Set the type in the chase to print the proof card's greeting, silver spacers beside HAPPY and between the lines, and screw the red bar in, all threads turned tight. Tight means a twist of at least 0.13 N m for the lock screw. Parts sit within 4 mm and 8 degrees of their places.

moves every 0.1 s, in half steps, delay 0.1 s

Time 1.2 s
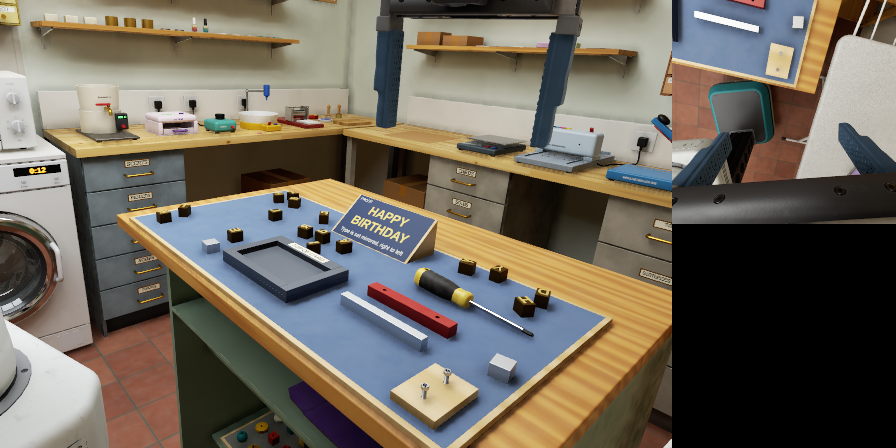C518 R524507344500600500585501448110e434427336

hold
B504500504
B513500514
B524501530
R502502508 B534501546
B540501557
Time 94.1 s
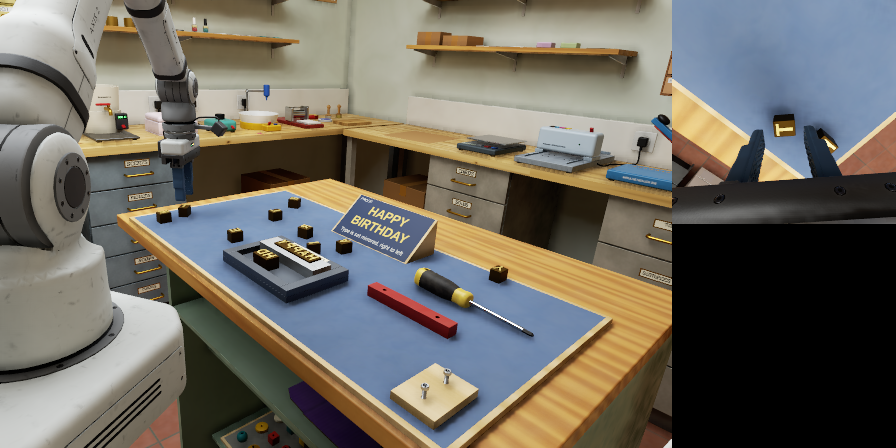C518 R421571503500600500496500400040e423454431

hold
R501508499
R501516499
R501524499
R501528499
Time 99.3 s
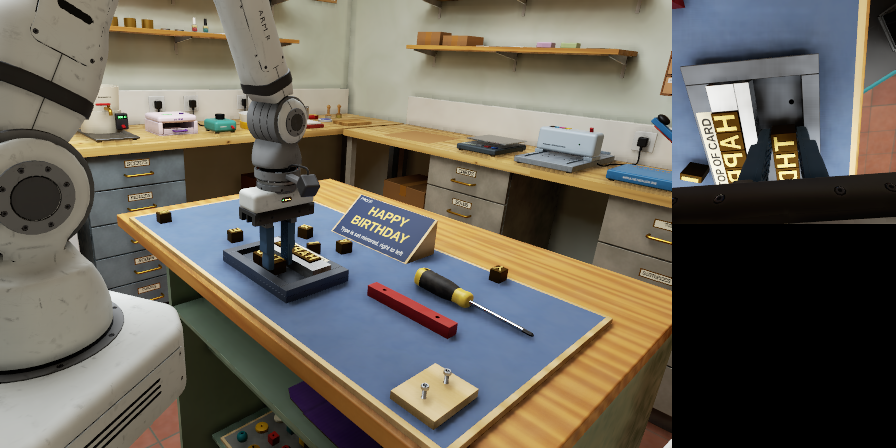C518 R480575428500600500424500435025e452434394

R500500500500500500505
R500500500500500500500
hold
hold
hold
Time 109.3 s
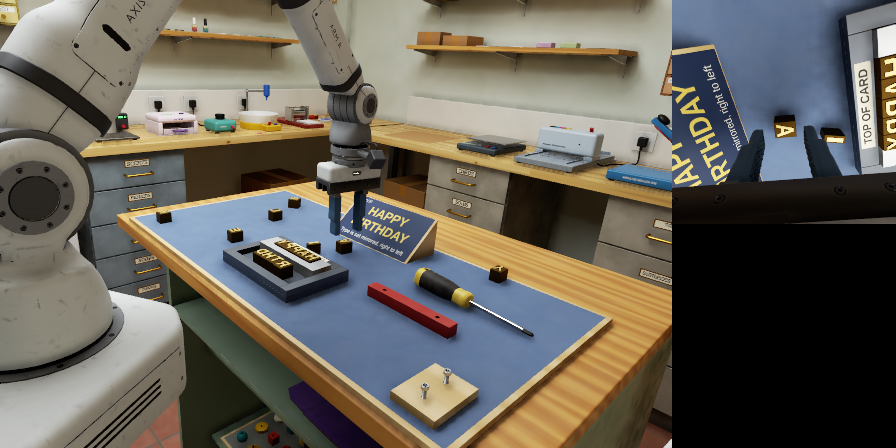C518 R509571459500600500415500447040e466447409

R497518500500498500500
R497526500
R500528500
R500524500
R500518500500500500481
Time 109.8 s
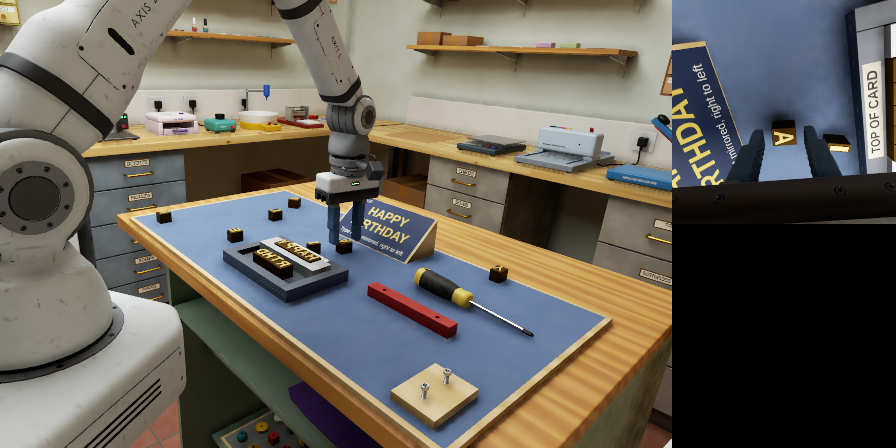C518 R509576459500600500416500446040e468449411

R500510500
hold
hold
hold
hold
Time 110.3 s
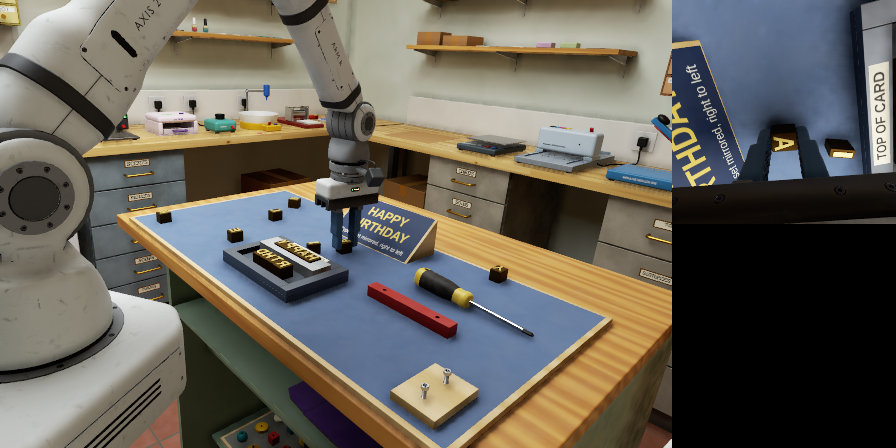C518 R509578459500600500416500446025e469451412

R500496500
R500486500501500501494
R499474499501498501500
R493464496500490500500
R487460493499476499500
R480462492500454500500
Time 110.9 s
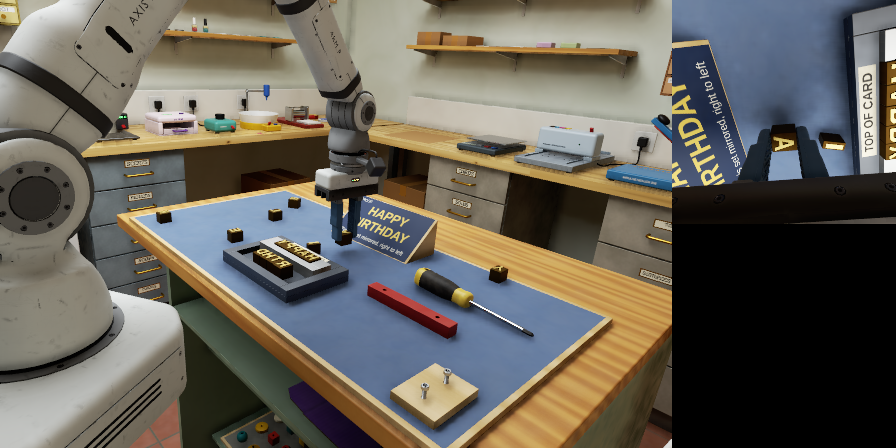C518 R508573459500600500419500442025e467448410

R479468490500434500500
R474472489499424501500
R473476488499422501500
R472478486500422500500
R470482485500420500500
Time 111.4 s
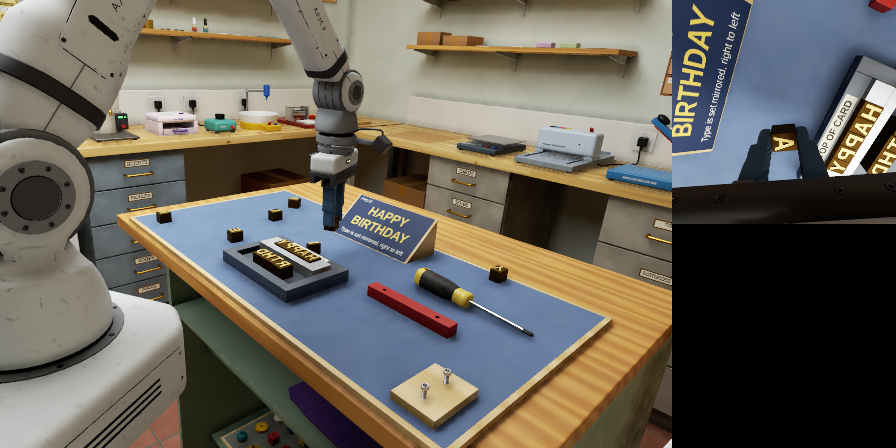C518 R502565456500600500468500405025e461442405

R469484486500420500500
R469486486500422500500
R467490485499422499500
R467490485497422500500
R467492485499422501500
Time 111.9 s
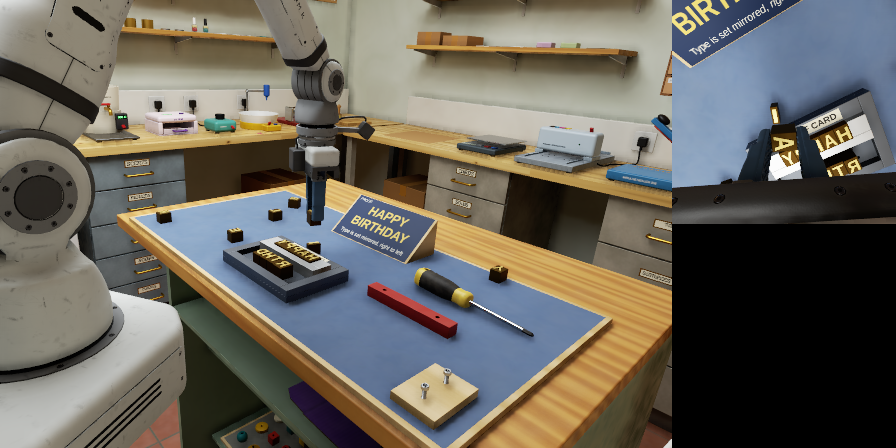C518 R494562453500600500531500405025e455438400

R467494485500422500500
R466496483500422500500
R466498483500420500500
R467502485499420501500
R467502485499422501500
